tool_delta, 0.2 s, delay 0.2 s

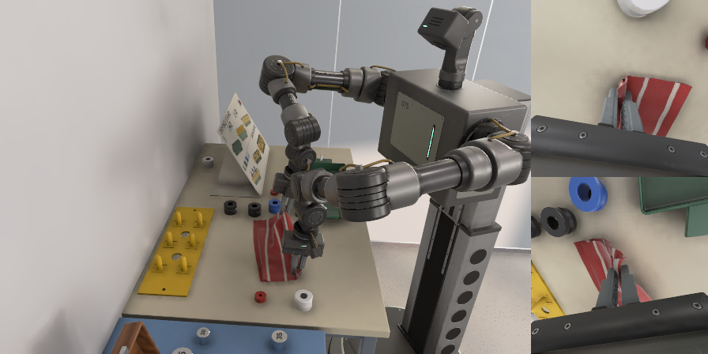R 63 763 1124, -21 98 0, 98 21 -4, 7. L 91 824 913, -13 99 -1, -99 -13 -2, 7. Base. Camera 838, 0 49 87, 100 0 0

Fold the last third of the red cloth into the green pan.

R500500500500500500498 L500504503491499500501 B500500500
